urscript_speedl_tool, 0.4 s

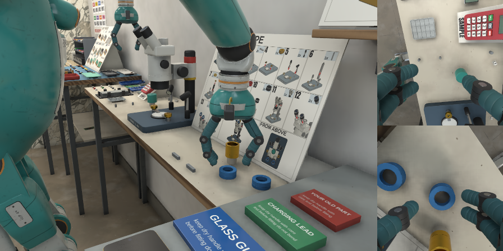R 86 262 583, -1 100 -1, -99 -1 17, 50, tips 0 -34 145, 12 33 146, -12 33 147. L -239 76 1232, -1 100 0, 94 1 33, 51, tips 0 35 146, 12 -34 146, -12 -33 146. Base. Camera 305, 0 31 95, 100 0 0

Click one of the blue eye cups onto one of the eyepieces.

speedl(in_tool([0.001, 0.002, 0.054, 0.00, 0.00, 0.00]), a=5) # right
rq_move(152) # right
set_thumb([0.000, 0.000, 0.000]) # right
set_index([0.000, 0.000, 0.000]) # right
set_middle([0.000, 0.000, 0.000]) # right
speedl(in_tool([0.000, 0.000, 0.000, 0.00, 0.00, 0.00]), a=5) # left
rq_move(150) # left
set_thumb([0.000, 0.000, 0.000]) # left
set_index([0.000, 0.000, 0.000]) # left
set_middle([0.000, 0.000, 0.000]) # left
set_base([0.000, 0.000, 0.000])
